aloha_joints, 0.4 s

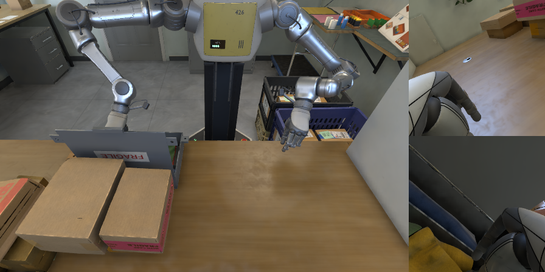R joints 57 87 -101 124 7 -53 100, 550 -428 77, 8 -18 -98, 99 -10 10, 7, tips 16 34 134, 17 68 135, 7 47 80, -11 44 71. L joints 14 54 -19 123 -140 62 -139, 527 213 94, 13 -23 -96, -98 12 -16, 16, tips 15 -28 134, 17 -73 136, 7 -47 80, -11 -43 72. Torso joints 696. Base. Camera 1099 -71 682, -72 -3 -69, -3 100 -1
[0.236, 0.937, -0.325, 2.155, -2.451, 1.085, -2.419, 0.15, 0.015, -0.028, 0.134, 0.017, -0.073, 0.136, 0.007, -0.047, 0.080, -0.011, -0.043, 0.072, 0.996, 1.512, -1.756, 2.158, 0.118, -0.924, 1.741, 0.07, 0.016, 0.034, 0.134, 0.017, 0.068, 0.135, 0.007, 0.047, 0.080, -0.011, 0.044, 0.071, 0.696, 0.000, 0.000, 0.000]

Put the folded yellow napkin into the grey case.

[0.236, 0.936, -0.325, 2.154, -2.451, 1.085, -2.419, 0.16, 0.015, -0.028, 0.134, 0.016, -0.073, 0.136, 0.007, -0.047, 0.080, -0.011, -0.043, 0.071, 0.979, 1.497, -1.754, 2.138, 0.101, -0.919, 1.752, 0.07, 0.016, 0.033, 0.134, 0.017, 0.068, 0.135, 0.006, 0.047, 0.080, -0.011, 0.044, 0.072, 0.696, 0.000, 0.000, 0.000]
